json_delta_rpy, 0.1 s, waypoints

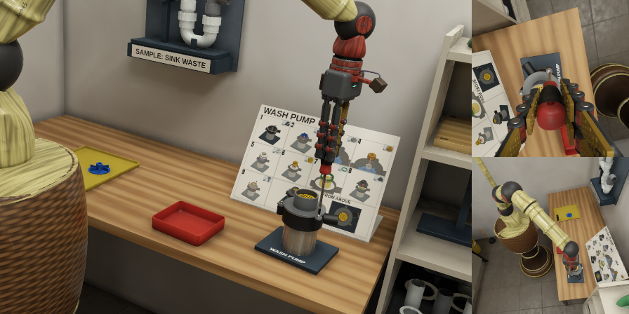R 450 -560 298, -1 0 -100, -96 28 1, 30. Base. Camera -635 -738 666, 88 32 -36, 38 -92 11

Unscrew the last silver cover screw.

{"arm": {"position": {"x": 0.9, "y": 1.2, "z": 1.4}, "rotation": {"roll": -0.2, "pitch": 0.2, "yaw": -17.7}, "grip": 0.16}, "base": {"forward": 0.4, "left": -0.5, "turn_left": 0.0}}
